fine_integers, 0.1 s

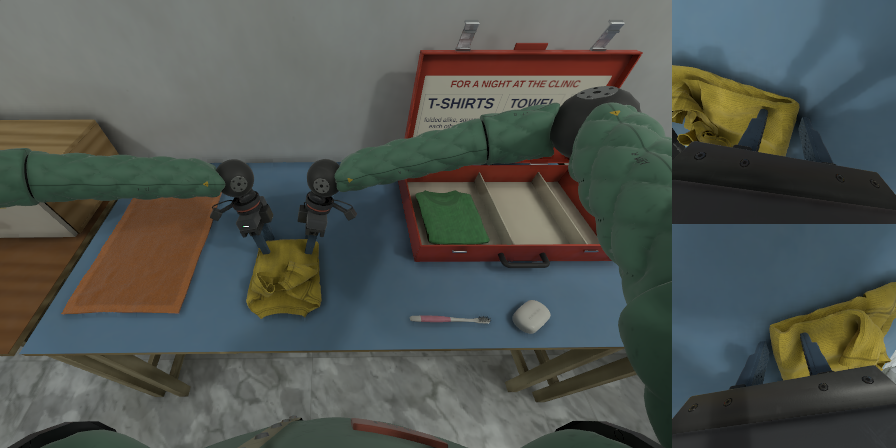R 617 76 24, -22 24 -95, -98 -6 21, 45. L 616 191 24, -21 -23 -95, 98 -5 -21, 44. Base. Head 0 50. Camera 142 3 683, 64 0 -77, 0 -100 0
61685,7598,2391,-22145,21443,5130,4515,61617,19078,2399,22030,21581,-5017,4447,0,0,0,-8,8710

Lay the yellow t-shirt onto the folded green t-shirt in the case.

61686,7682,2150,-22146,21444,5127,4515,61516,19064,2147,22028,21582,-5018,4446,1,-1,0,-10,8708
